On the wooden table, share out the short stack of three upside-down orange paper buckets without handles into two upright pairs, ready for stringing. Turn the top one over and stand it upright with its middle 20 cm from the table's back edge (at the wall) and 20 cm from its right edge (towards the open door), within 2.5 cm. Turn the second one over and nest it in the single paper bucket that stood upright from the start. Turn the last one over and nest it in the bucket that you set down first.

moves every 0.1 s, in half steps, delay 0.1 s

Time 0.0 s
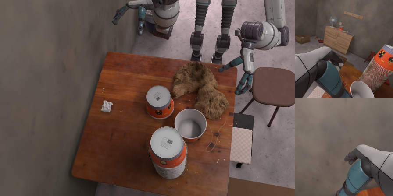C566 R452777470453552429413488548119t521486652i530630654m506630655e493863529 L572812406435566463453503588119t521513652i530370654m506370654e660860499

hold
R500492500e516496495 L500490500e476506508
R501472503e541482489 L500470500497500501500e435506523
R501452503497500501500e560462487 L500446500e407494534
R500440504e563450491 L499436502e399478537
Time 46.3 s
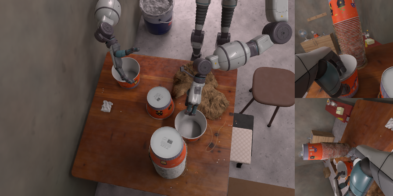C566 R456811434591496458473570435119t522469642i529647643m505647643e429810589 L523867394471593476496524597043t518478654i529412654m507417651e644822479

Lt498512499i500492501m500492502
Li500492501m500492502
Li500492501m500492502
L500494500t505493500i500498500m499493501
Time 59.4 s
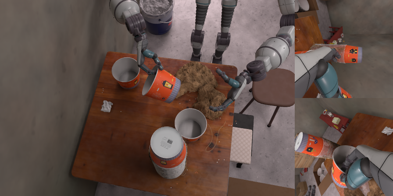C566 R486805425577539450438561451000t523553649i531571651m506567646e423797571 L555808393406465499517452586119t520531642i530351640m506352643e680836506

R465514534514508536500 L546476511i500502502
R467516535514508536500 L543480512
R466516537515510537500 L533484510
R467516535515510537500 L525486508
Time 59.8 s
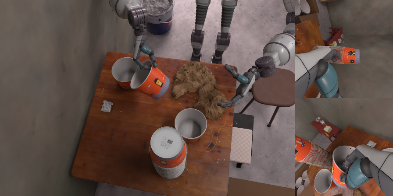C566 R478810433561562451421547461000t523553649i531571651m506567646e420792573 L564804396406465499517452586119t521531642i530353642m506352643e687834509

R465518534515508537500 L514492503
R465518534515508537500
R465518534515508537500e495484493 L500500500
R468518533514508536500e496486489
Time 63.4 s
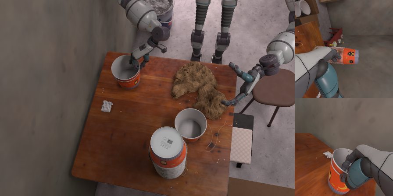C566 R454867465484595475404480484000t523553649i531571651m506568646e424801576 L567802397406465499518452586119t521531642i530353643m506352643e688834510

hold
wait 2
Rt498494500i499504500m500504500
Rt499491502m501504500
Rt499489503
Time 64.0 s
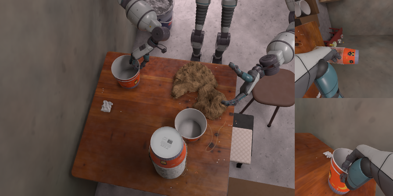C566 R454867465484595475404480484000t523551649i530572651m506570646e424801576 L567802397406465499518452586119t521531642i530353643m506352643e688834510

Rt499488503i499504500m501505501
Rt498488502i500504500m500507503
Rt497489501i500507502m499507503
Rt497489501i500508502m499507503
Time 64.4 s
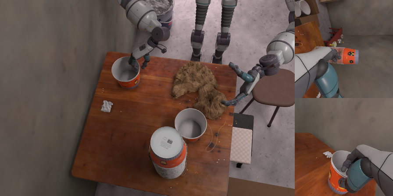C566 R454867465484595475404480484023t521535653i530579651m507577649e424801576 L567802397406465499518452586119t521531642i530353643m506352643e688834510

Rt497490501i500508502m499507503
Ri500508502m500507503
Rt499496500i500507502m500508503
Rm500507502
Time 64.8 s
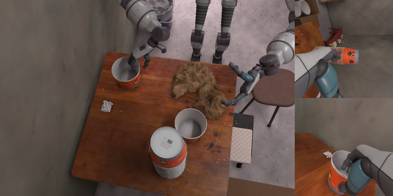C566 R454867465484595475404480484042t518525653i529589654m506586653e424801576 L567802397406465499518452586119t521531642i530353643m506352643e688834510

Rt500500499m500505502
Rm500503501
R500494500t503498500i500502500m500503501
R500486500t503495500i500505500m500505500e496490496
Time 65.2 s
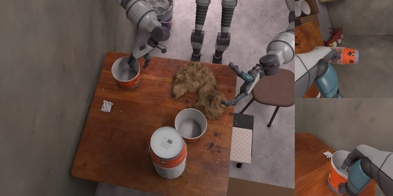C566 R454867465484595475404480484045t518525653i529591655m506591654e424801576 L567802397406465499518452586119t521531642i530353643m506352643e688834510

R500470500t503491501i500508500m500508500e492484494
R500452500t501489500i500510500m500510500e491480496
R499432497e490476497
R497416496e488470496
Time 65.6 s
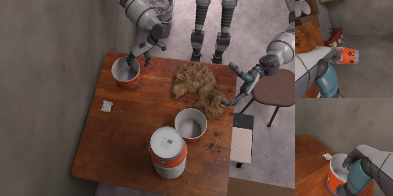C566 R454858465484595474404479484067t521514653i530601655m506602654e422797575 L567802396406465499518452586119t521531642i530353643m506352643e688834510

R497416496e487470494
R497426496e490474493
R498442495e493480492
R497458496
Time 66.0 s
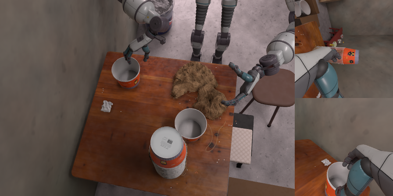C566 R454842464484595474404479484070t521513653i530603655m506603654e420792574 L567802396406465499518452586119t521531642i530353643m506352643e688834510

R500480500
R500490500
hold
hold
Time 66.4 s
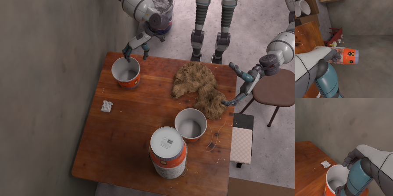C566 R454839464484595475404480483070t521513653i530603655m506603654e420791574 L567802397406465499518452586119t521531642i530353643m506352643e688834510

hold
hold
hold
hold
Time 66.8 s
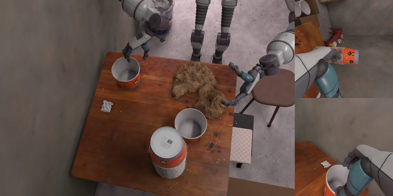C566 R454839464484595475404480483070t521513653i530603655m506603654e420791574 L567802397406465499518452586119t521531642i530353643m506352643e688834510

hold
hold
hold
hold
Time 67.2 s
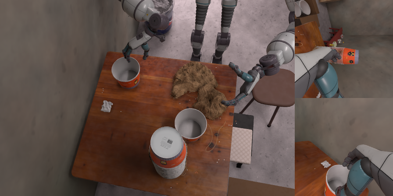C566 R454839464484595475404480484070t521513653i530603655m506603654e420791574 L567802396406465499518452586119t521531642i530353643m506352643e688834510

done
